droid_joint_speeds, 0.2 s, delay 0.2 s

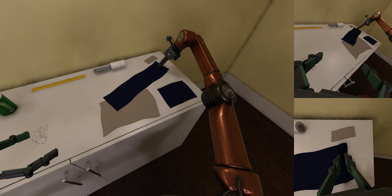R joints 102 61 -49 26 -91 80 -35, 929 -445 884, 49 20 -85, 38 -92 0, 16. L joints 42 80 18 116 -72 72 -4, 586 227 985, 53 -67 -53, -76 -65 6, 138. Torso joints 115. Camera 303 -33 1395, 58 -28 -77, -43 -90 0

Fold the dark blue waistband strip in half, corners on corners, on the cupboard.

[-0.05, 0.03, 0.02, 0.09, 0.02, -0.04, 0.04, 0.96, 0.00, 0.00, 0.00, 0.00, 0.00, 0.00, 0.00, 0.00, 0.000]
